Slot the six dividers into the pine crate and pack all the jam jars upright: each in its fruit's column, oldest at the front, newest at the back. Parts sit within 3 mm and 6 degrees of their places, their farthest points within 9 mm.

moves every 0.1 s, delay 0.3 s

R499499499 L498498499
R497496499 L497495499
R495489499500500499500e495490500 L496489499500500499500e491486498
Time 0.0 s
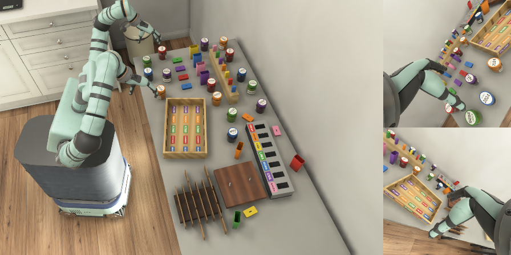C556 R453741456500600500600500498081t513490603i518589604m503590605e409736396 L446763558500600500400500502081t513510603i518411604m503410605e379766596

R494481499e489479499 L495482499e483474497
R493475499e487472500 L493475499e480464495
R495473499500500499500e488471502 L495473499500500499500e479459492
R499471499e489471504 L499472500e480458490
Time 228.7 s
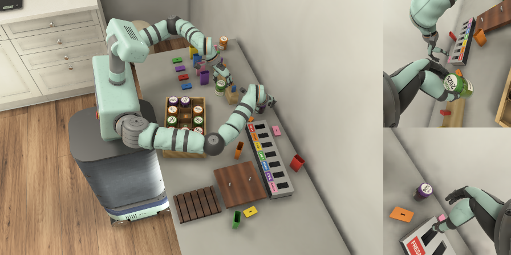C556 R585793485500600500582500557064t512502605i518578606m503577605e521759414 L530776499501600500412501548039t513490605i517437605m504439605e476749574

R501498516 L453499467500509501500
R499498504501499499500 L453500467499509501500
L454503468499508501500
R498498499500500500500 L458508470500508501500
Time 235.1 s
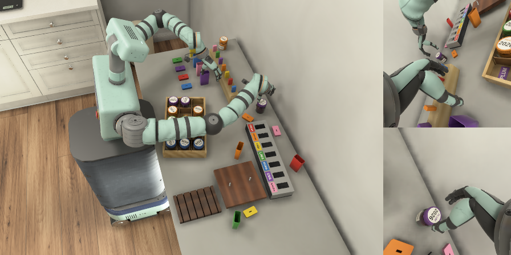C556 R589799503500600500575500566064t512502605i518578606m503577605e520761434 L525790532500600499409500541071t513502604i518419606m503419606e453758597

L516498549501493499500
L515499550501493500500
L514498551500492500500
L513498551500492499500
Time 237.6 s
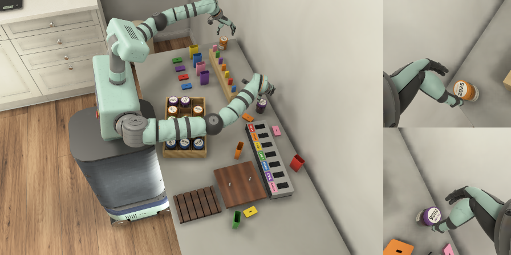C556 R589799503500600500575500566064t512502605i518578606m503577605e521762433 L546798620500600500400500498071t513502604i518419606m503419606e453763597

R498510499t500504500i500497500m500495500 L496511501t500493501i500503500m500504500
R498516498 L496516500m500504500
R499518498t500504500i500497500m500495500 L497518499t500496500i500503500m500504500
R499516498t500504500i500497500m500495500 L498516499t500497500i500503500m500505500
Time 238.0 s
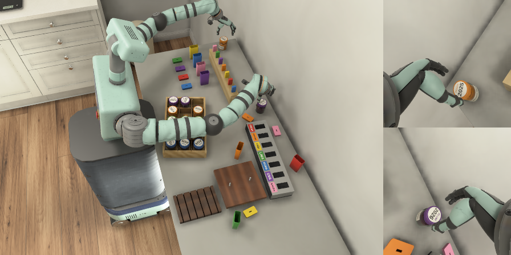C556 R589801503500600500575500566062t512502605i518577606m503576605e521763434 L545800620500600500400500498068t513500604i518419606m503420606e453764597

R498512498t500504500i500497500m500495500 L498513499m500505500
R498506498t500504500i500497500m500495500 L498506498t500497500i500503500m500505500
Rt500504500i500497500m500495500 Li500503500m500505500
Rt500504500i500497500m500495500 Lt500497500m500505500
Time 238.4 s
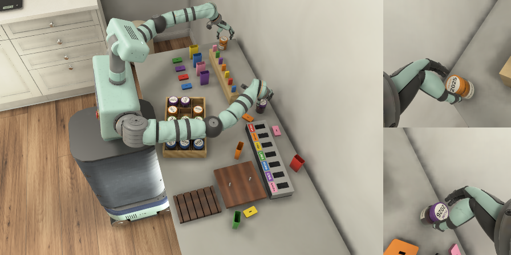C556 R589808503500600500575500566053t513507605i518574606m503570605e520767434 L545808621500600500400500498058t513495605i518423606m503425606e452768597

Rt500499500i500496500m500495500 Lt500497500i500503500m500505500
Rm500494500 L499498499t500497500i500503500m500506500
Ri500496500m500500499 Lt500497500i500503500m500506500
Ri500495500 Lt500501500i500503500m500506500
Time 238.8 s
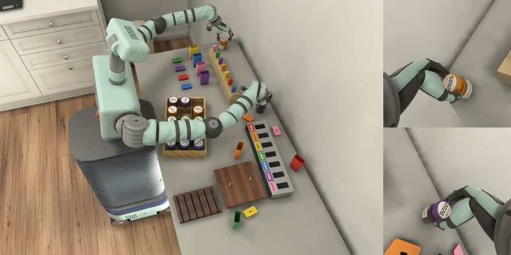C556 R589810503500600500575500566045t513510605i518570606m503564606e520767433 L545810620500600500400500498051t513492605i518427606m503431606e452768597

Ri500494500 Li500503500m500506500
Ri500494500 Li500503500m500501500
Rt500505500i500497499m500499500 Lt500501499i500504499
Rt501513499i499493499m500496500 Li500505499m500499499
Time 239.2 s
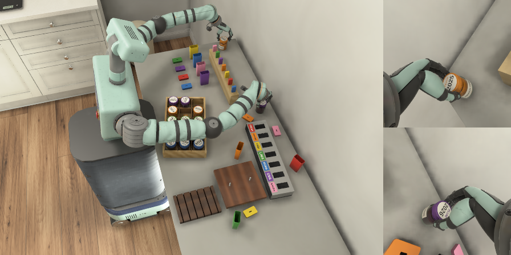C556 R589810503500600500575500566044t513508605i518565606m503564605e520767434 L545810621500600500400500498045t513491605i518430606m503437606e452768597

R498497499t501521497i499489497m500494499 Lt500501500i500505500
R498491499t501521497i499487497m500494499 Li500505500
R498482499t501522496i500484496m501492498 L499496498t500498500i500499500
R498469498 L498491498t500489499i500503499m500503499
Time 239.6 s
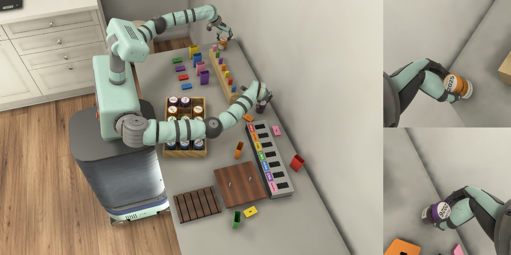C556 R589810503500600500575500566041t513510605i518564606m503562605e520767434 L545810621500600500400500498044t513493604i518435605m503437606e452768597

R498457498500499501500t502522496 L498483498t501481498i500508499m500505499
R497450498 L498471498t501477496i500513497m500507498
R494447499500499500500e498471507 L498461498t501480497m500507498
R483451498e500474495 L498453498t501479497i499515497m500509498
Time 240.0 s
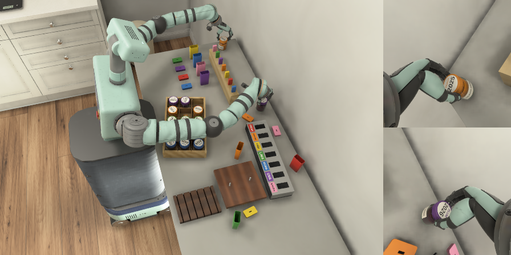C556 R589801503500600500575500566039t512511605i519563605m504561605e521761434 L545808621500600500400500498041t513491604i518436605m503438605e452767597

R469460498500499500500 L498449498
R456476499501498500500 L498456497t502479496
R448489500 L498467498
R445497500500499501500 L499481498500500500500
